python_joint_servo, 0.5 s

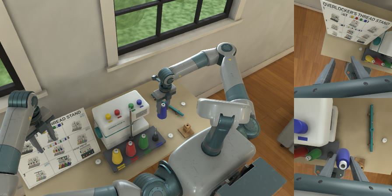R joints 106 37 -105 122 -82 79 -98, 499 -150 216, 0 0 -100, 0 -100 0, 48. L joints 132 71 -108 105 -71 108 -121, 484 479 403, 0 0 -100, 41 -91 0, 58. Torso joints 671. Base. Camera -146 424 1204, 56 -40 -72, -56 -83 3
right.servo_j([1.848, 0.652, -1.832, 2.134, -1.439, 1.381, -1.702])
right.gripper.move(0.048)
left.servo_j([2.303, 1.243, -1.879, 1.840, -1.247, 1.879, -2.104])
left.gripper.move(0.058)
torso.move(0.671)
base.move(0.000, 0.000, 0.000)

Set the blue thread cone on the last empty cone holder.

right.servo_j([1.885, 0.484, -1.761, 2.201, -1.369, 1.377, -1.474])
right.gripper.move(0.038)
left.servo_j([2.303, 1.242, -1.878, 1.841, -1.246, 1.879, -2.102])
